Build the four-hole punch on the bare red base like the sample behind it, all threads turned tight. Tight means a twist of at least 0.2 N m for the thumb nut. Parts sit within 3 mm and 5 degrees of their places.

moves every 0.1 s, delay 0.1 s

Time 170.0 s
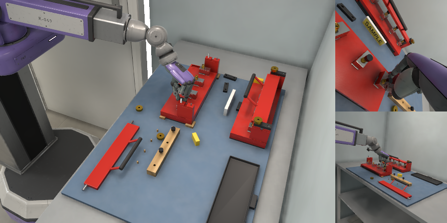C544 R513682456488596473592500460000t516537622i516563622m507533570r492529564l483531556e468630482

Ri500501500r500500499
R499498499t500499500i500501500r501500500
R499493500t501497500i500504500m500500501l500500501
R499488500t501492500i500507500m500500503r500500503l500499504
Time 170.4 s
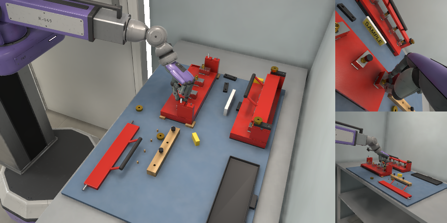C544 R513682456488595473592500460000t515536622i516565623m507533570r492529564l483531556e468630482

R499485500t500490500i499507500m499502510r499501506l500499507
R499486499m499501507l500500505
R499490499i500501500m500500508r499503506l500501508
Rt500498500m500501506r500502505
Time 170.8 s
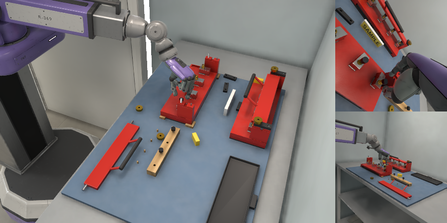C544 R513677456488595473592500460011t515526622i515572623m506534578r492529570l482530562e468626482

Ri500498500m500501505r500501503l500501505
Rr500500502
Rm500501503r500500502l500501502
R499497499t500503500i500501500m500502503r500500503l500501503
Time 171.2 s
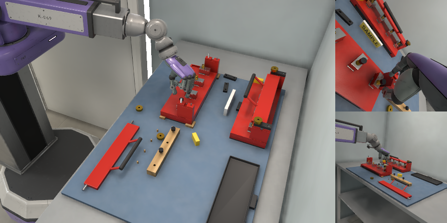C544 R513676456488595473592500460012t515525622i515571623m507534584r491531576l482532567e468625482

R499493499i500497500r500500502l500501503
R498486497i500498500
R496479493i500497500
R493478483500501500500t500504499i500498500r500500499
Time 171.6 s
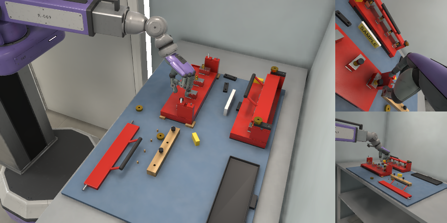C544 R513673456488595473592500460009t515528622i515569623m507536586r491531578l482532570e467623481

R488483470t501513496i501489498m500499497r500499497l501499498
R484491458500501500500t500499500i500499500m499500500r500500499l501500501
R481497450i500502500
R479504447500501500500m500501502r500500501
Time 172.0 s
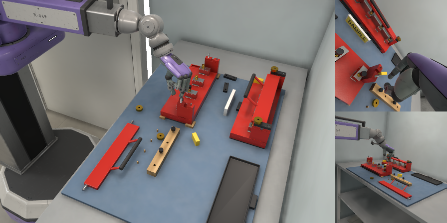C544 R508667443487596473591501459002t515533621i516564622m506536585r491531577l482532570e464617473

R480511448500501499500
R481518450
R482523453499501500500r500500499
R483526457
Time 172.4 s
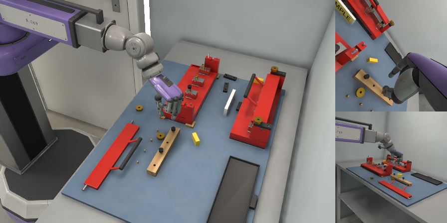C544 R501673422488596474591500458009t515528622i515567622m506537587r492531579l482532571e458621455

R485525463500501500500
R488521472
R493514483
R496508493499501500500
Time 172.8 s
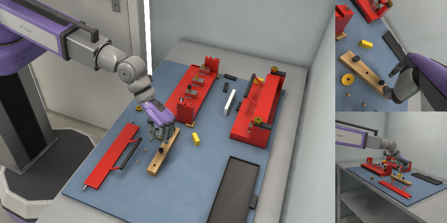C544 R496683408487596474590501457009t515527622i515567622m506537587r492531578l482532571e454629443

hold
hold
hold
hold
R500503499
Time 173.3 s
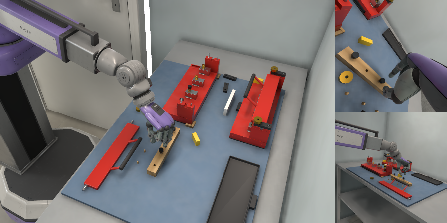C544 R495684407487596474590500456009t515527622i515567622m506537587r492531578l482532571e454631441

R501507498
R501513498
R501516498
R500513499
